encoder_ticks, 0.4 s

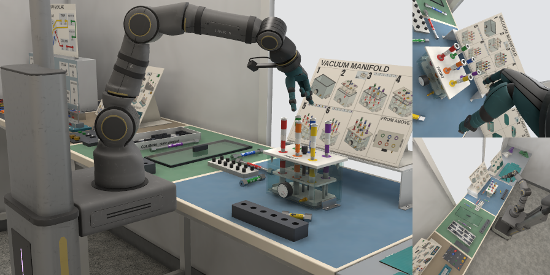R joints 40 10 -10 90 37 56 -83, 434 -295 302, 9 -23 -97, 97 26 3, 61, tips 12 -10 103, 12 89 104, 6 37 62. Torso joints 583. Base. Camera -653 -1241 553, 61 76 -23, 78 -63 0
2502,2161,1938,3075,2474,2680,1099,61,12,-10,103,12,89,104,6,37,62,583,0,0,2048

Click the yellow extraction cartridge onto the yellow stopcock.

done
